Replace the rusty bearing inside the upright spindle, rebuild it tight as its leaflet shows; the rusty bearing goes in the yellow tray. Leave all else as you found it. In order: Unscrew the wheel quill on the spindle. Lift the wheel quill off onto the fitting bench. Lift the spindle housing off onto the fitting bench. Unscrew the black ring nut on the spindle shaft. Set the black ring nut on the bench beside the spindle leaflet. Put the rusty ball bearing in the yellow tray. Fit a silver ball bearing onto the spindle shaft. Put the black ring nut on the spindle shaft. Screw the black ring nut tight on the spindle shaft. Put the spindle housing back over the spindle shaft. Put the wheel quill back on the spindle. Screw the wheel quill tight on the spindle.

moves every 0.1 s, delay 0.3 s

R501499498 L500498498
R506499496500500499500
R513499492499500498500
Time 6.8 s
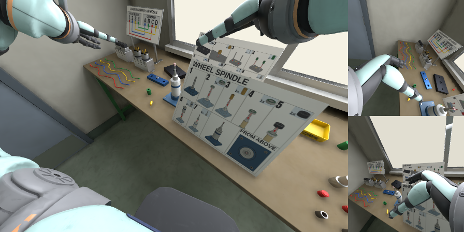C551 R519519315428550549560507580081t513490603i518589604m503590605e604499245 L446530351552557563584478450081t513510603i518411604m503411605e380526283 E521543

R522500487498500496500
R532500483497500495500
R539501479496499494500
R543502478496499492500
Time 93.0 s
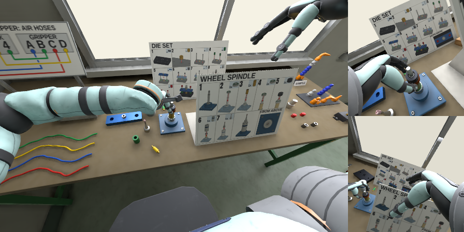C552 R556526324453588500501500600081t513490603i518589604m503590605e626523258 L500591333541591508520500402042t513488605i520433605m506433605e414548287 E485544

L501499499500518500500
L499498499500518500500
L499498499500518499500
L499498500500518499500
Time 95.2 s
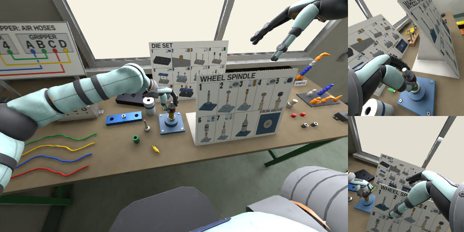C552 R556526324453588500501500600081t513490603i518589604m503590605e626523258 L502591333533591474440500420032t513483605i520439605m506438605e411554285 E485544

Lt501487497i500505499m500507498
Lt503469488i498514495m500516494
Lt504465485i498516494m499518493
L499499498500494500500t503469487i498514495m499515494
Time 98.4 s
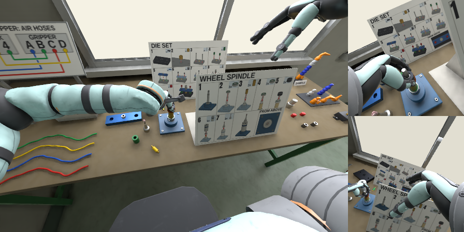C552 R555526324453588500501500600081t513490603i518589604m503590605e626523258 L502591333541591508519500402024t514479604i521444605m506441605e415546287 E485544

Lt499505499i499495500m500495500
Lt498510499i499491500m499491500
Lt498508500m498493500
Lt498504500i499496500m498498500
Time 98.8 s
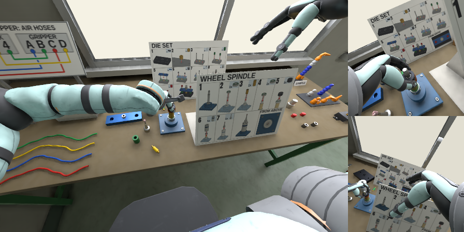C552 R556526323453588500501500600081t513490603i518589604m503590605e626523258 L502591333541591508519500402030t515482605i521441605m508438605e416546287 E485544

L499499498500500501500t499500500
L500498498499500507500t499498500m499502500
L501497499497500514500
L502497499496500518500
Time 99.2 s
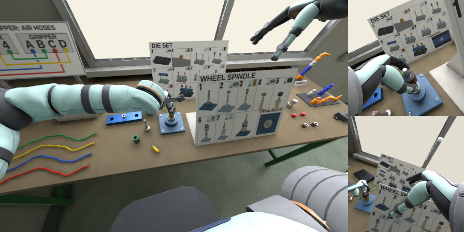C552 R556526324453588500501500600081t513490603i518589604m503590605e626523258 L502591333541591508519500402044t513489604i520434605m506433605e416546287 E485544

L502497499496500519500
L502497499497500519500
L501497499497501518500t500498500i500502500m500502500
L500497499498505512500i500501500m500501500
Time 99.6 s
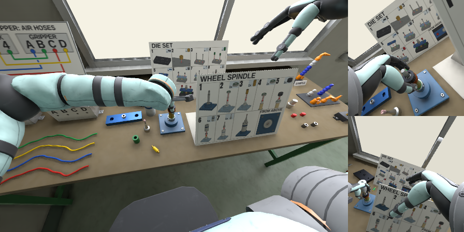C552 R556526323453588500501500600081t513490603i518589604m503590605e626523258 L502591333518598503519500402042t513488604i520434605m506434605e426537290 E485544

L500498499499512504500t500492499i500504500m500504499
L499499499500529500500t500499500i500500501m500501500
L498499498500546499500t500493499i500503500m500504499
L498499498500553499500t500501500i500501500m500501500
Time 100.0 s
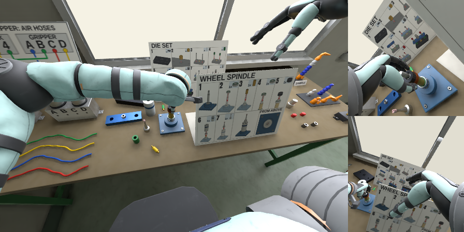C552 R555526323453588500501500600081t513490603i518589604m503590605e626523258 L502590333500600500510500401038t513485604i520435605m506435605e432534290 E485544

L498498499500555499500t500501501
L499498500500555499500
L500498500501555499500
L500499500500555499500
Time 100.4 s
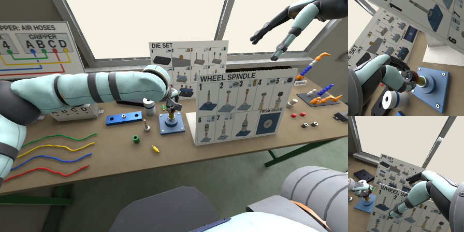C552 R555526323453588500501500600081t513490603i518589604m503590605e627523258 L502590333499600499439499421033t513483604i520437605m506438605e419545288 E485544

L499499500500555499500
L499498499500555499500
L500498498499553499500t500497499i500502500m500501500
L501498498500539499500t500494499i500505500m500504500
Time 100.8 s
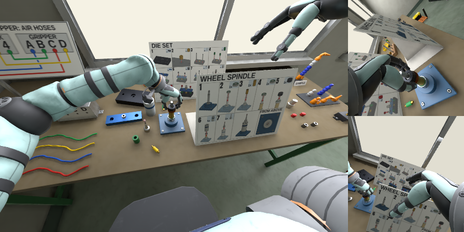C552 R556526323453588500501500600081t513490603i518589604m503590605e626523258 L502590333499600500400499492035t513484605i520437605m506438605e422554289 E485544

L500498498500521500500t500494500
L499498498500498501500t500501500i500505500m500504500
L499499498500477501500t500501500i501500500m500504500
L498499498500460501500t500493499i500502500m500501500
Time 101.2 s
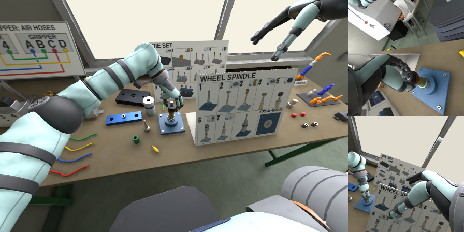C552 R556526323453588500501500600081t513490603i518589604m503590605e626523258 L502590333501600499412501548029t513482604i520441605m506440605e437554291 E485544

L498498499501450500500t501485497i499505499m500504499
L498498499501446500500t502480495i498509498m499508497
L499498498500445499500i498510497
L500498498501445499500t503482495i499512497m499510497
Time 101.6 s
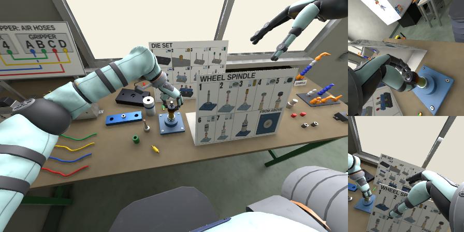C552 R555526323453588500501500600081t513490603i518589604m503590605e626523258 L502590333499600500400499497027t512480604i520441606m506441605e423555289 E485544

L500498499501445499500i499512497m500510497
L500498499500445499500
L500498499500445500500
L500498498501445500500
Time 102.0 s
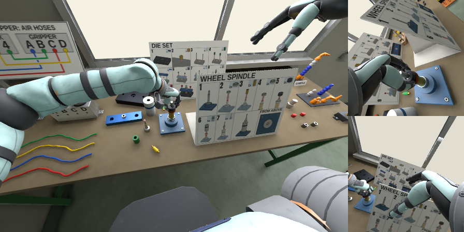C552 R556526323453588500501500600081t513490603i518589604m503590605e627523258 L502590333500600500435499424025t512479604i521442605m505442605e418543288 E485544

L500498498501445501500t503485496i498509498m500508497
L499498499501453501500t501494499i499503499m500503499
L499498499502465501500t500501500i500499500m500499500
L499497499501490501500t500501500
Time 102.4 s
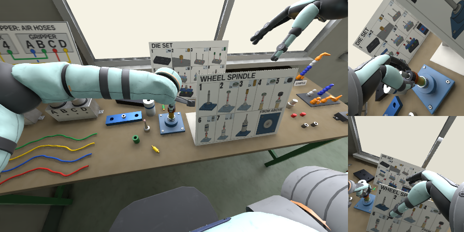C552 R556526323453588500501500600081t513490603i518589604m503590605e626523258 L502590333501600499512499401025t511479604i521442605m506442605e433531290 E485544

L499498499500518500500t500502500i500498500m500498500
L499499499500538500500t501502500i500498500m500498500
L498498498500549500500t500503500i500496500m500497500
L499498498500554499500i500497500m500497500
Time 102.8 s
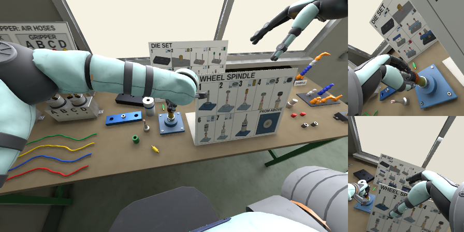C552 R555526323453588500501500600081t513490603i518589604m503590605e626523258 L502590333500600500527500404029t511481604i521440606m506440605e437529290 E485544

L499499499500555499500t500502500m500498500
L499499500501555499500t501501500
L499498500501555499500
L499498500500554499500
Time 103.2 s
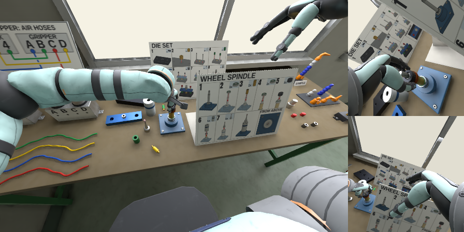C552 R556526323453588500501500600081t513490603i518589604m503590605e627523258 L502590333499600499451499413035t511484604i521437605m506437605e420541288 E485544

L499498500499555499500t501500500i499500500
L500498499499555499500
L501499498500554499500t501498500i500503500m500502500
L501499498500547499500t500495500i500505500m500505500
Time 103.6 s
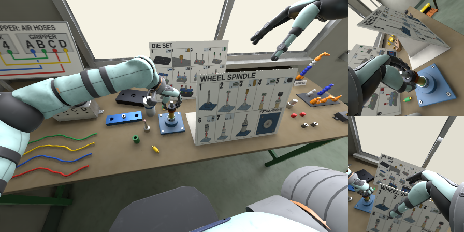C552 R556526323453588500501500600081t513490603i518589604m503590605e627523258 L502590333499600500403499478035t512484604i520437605m506437605e420551288 E485544

L500498498500536500500i500505500
L500498498500521500500t500495500i500506500m500505500
Lt500498499i500502499m500501499
L499498498500501501500t500490498i499504499m500504499
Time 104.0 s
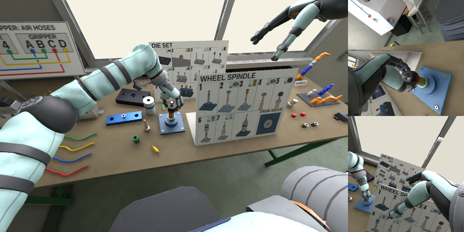C552 R556526323453588500501500600081t513490603i518589604m503590605e626523258 L502590333501600500411501545029t513481605i520440606m506440605e435553291 E485544

Lt501483495i499507498m499506497
L499498498500498500500t501481495i499509498m499508497
L499498498500488500500t501481495i499510498m500509497
L500498498500474501500
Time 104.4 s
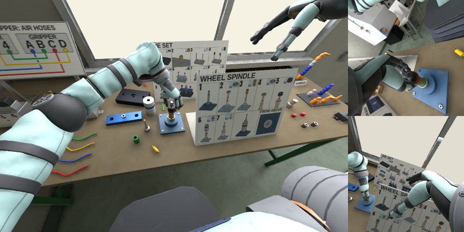C552 R555526323453588500501500600081t513490603i518589604m503590605e626523258 L502590333501600500414501551026t513480604i520442605m505441605e438553291 E485544

L499498499500460500500
L499498499500451500500
L499498499500447500500
L499498499501445499500
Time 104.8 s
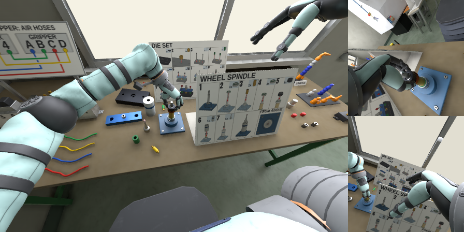C552 R555526323453588500501500600081t513490603i518589604m503590605e626523258 L502590333499600500401500516025t513480604i520443605m506442605e427554290 E485544

L499498498501445499500
L499498498500446499500
L499498499500446500500
L499498499500445500500
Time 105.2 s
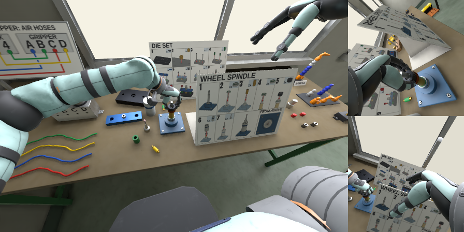C552 R556526324453588500501500600081t513490603i518589604m503590605e627523258 L502590333500600500421500439025t512479604i520443605m506442605e417544288 E485544

L499498499501444501500
L499498499501446502500t503485496i499507498m499508498
L499498499501454502500t501494499i499503499m500503499
L499498499501465501500t500501500i500499500m500499500
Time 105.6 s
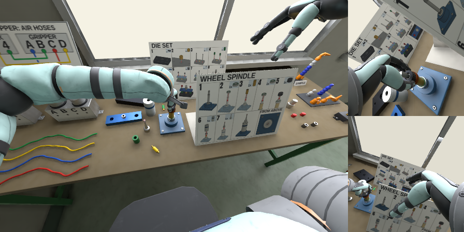C552 R556526323453588500501500600081t513490603i518589604m503590605e626523258 L502590333501600499492499400025t512479604i520443606m506441605e428532289 E485544

L499498499500491501500i500499500
L498498498500518501500t500502500i500498500m500498500
L498498498500538500500t500502500i500498500m500498500
L498499499500550500500t500504500i500496500m500496500
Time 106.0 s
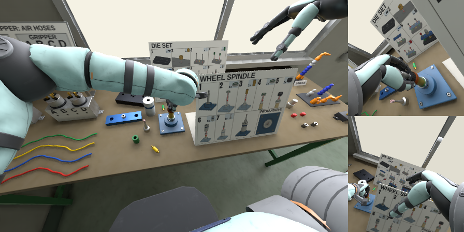C552 R555526324453588500501500600081t513490603i518589604m503590605e626523258 L502590333500600500537500407028t511481604i520441606m506440605e441525289 E485544

L499499499500554500500t500503500m500497500
L499499499500555500500i500497500m500499500
L499498499500555500500i500499500
L499498500500555499500t501500500
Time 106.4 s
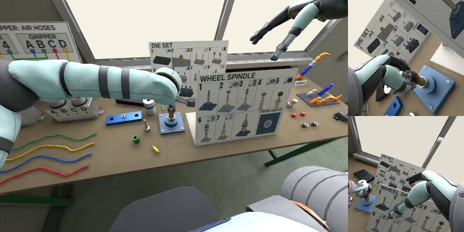C552 R555526323453588500501500600081t513490603i518589604m503590605e627523258 L502590333500600500470500405035t512484604i521438606m506437605e424536289 E485544

L499498500500555499500
L499499500500555499500
L500499499499555499500
L500499499499554499500t500498500i499503500m499502500
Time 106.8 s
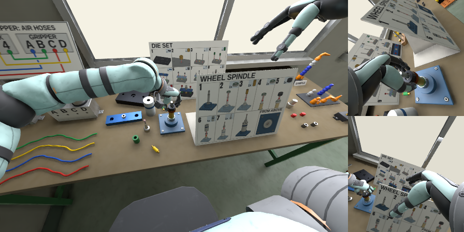C552 R556526324453588500501500600081t513490603i518589604m503590605e627523258 L502590333499600500409499458036t512485604i521437606m506437605e417547288 E485544

L501498498500547499500t500495500i499506500m499505500
L501498498500535499500
L500498498500509500500t500495500i500506500m500505500
L499498498500481501500t500498499i500502499m500501499
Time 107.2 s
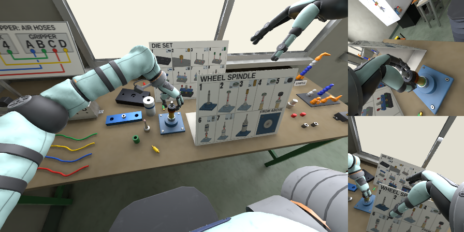C552 R556526323453588500501500600081t513490603i518589604m503590605e626523258 L502590333501600500406501534032t512483604i520439606m505439605e432553290 E485544

L498498498500461501500t501490498i500505499m500503499
L498499498500450500500t503483495i499507497m500506497
L499498498500446500500t503481495i499509497m500508497
L499498498500445499500i498511497m500509497
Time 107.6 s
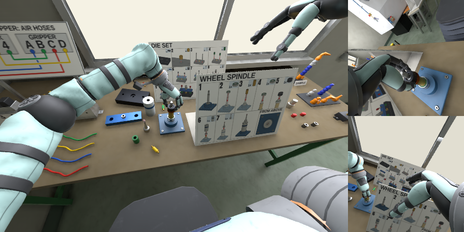C552 R555526323453588500501500600081t513490603i518589604m503590605e626523258 L502590333500600500401500516027t511481604i520442605m505442605e427553290 E485544

L500498498500445499500
L500498497500446499500t504483495
L500498498501445500500
L500498498501445500500
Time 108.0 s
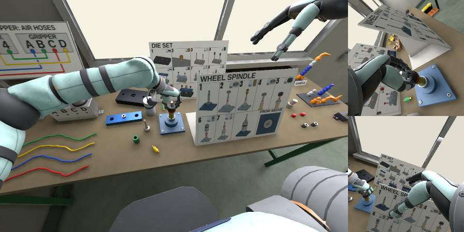C552 R556526323453588500501500600081t513490603i518589604m503590605e627523258 L502590333499600499421499439025t511479604i520442605m505442605e417543287 E485544

L500498498501444500500e543469505
L500498499501445500500t503486497i499509498m500507498
L500498499501453501500t501495499i500503499m500503499
L500498499501465501500t499500500i500499500m500499500
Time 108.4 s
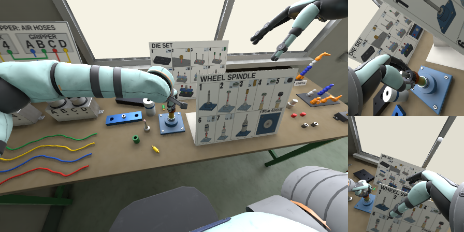C552 R556526323453588500501500600081t513490603i518589604m503590605e627523258 L502590333501600499492499400025t512479604i520442605m505442605e429529289 E485544

L500498499500491501500t500501500m500498500
L500498499500518501500t501502500i500498500m500498500
L499498499500538500500t501502500i500498500m500498500
L498499498500549499500t501502500i500498500m500498500
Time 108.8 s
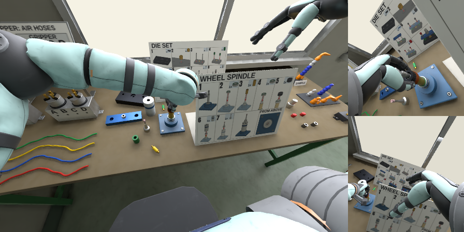C552 R555526324453588500501500600081t513490603i518589604m503590605e626523258 L502590333500600500537500407028t511481604i520441605m506441605e442523289 E485544

L498499498500554499500
L499498499501555500500
L500498500501555499500
L500499500500555499500
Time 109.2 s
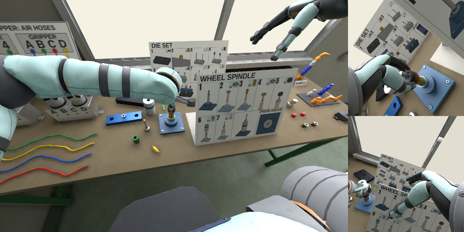C552 R555526323453588500501500600081t513490603i518589604m503590605e627523258 L502590333500600499470499405032t512483604i520438605m506438605e424533289 E485544

L499499500500554499500t500501500i500499500
L499498500499554499500
L499498499499555499500m500499500
L500499498499554499500t501498500i500502500m500502500
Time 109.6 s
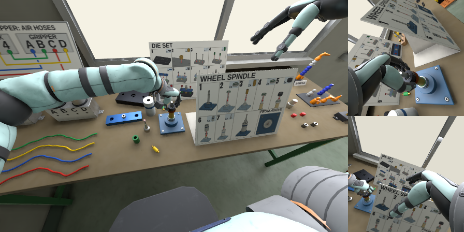C552 R556526323453588500501500600081t513490603i518589604m503590605e627523258 L502590333499600500409499458033t512483604i520438605m506438605e417545288 E485544

L501499498500547499500t501495500i500505500m500505500
L501498498500537500500
L500498498500521501500i500505500m500505500
Li500501500m500501500
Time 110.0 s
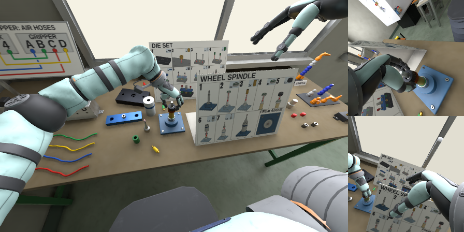C552 R556526323453588500501500600081t513490603i518589604m503590605e626523258 L502590333501600500406501534031t512482604i520439605m506439605e431552290 E485544

L499499497500501500500t500490498i499504499m500503499
Lt500483495i499507498m500506497
L499498498500499500500t501481495i499508498m500508497
L500498498500488501500t501481495i499509498m500509497
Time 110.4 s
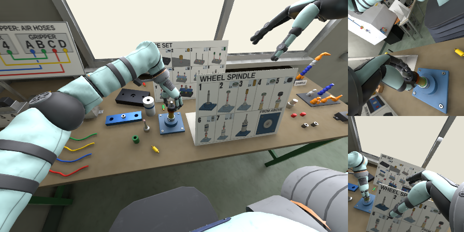C552 R555526323453588500501500600081t513490603i518589604m503590605e626523258 L502590333501600500414501551027t513481604i520441605m505442605e437552291 E485544

L500498498500474501500
L499498499500460500500
L499498499500450499500e460490492
L499498499500446499500
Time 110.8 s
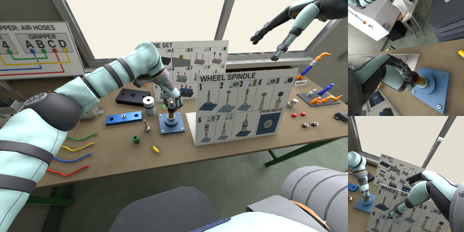C552 R555526323453588500501500600081t513490603i518589604m503590605e626523258 L502590333499600500406499533025t512480604i520443605m506442605e431552291 E485544

L499498499500446499500
L499498499500446499500
L500499498500445500500
L500498498500445500500
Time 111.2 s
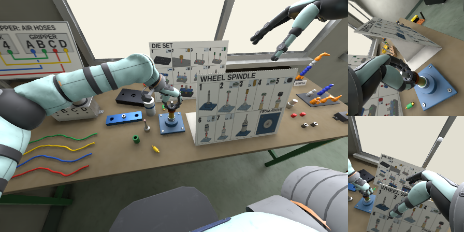C552 R556526324453588500501500600081t513490603i518589604m503590605e627523258 L502590333500600500410500456025t512479604i520442605m506442605e418544288 E485544

L500498499501445500500
L499498499501445501500
L499498499501446501500t504485496i499507498m499508497
L499498499501453501500t501495499i499503499m500503499
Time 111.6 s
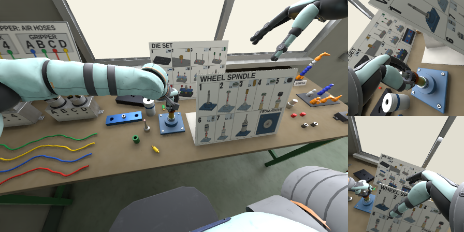C552 R556526324453588500501500600081t513490603i518589604m503590605e626523258 L502590333501600499471500404025t511479604i520443605m506442605e425529288 E485544

L499498499500465501500t499500500i500499500m500499500
L499498499500491501500t499501500i500499500
L499498499500518501500t500502500i500498500m500498500
L498498499500538500500t500502500i500498500m500498500
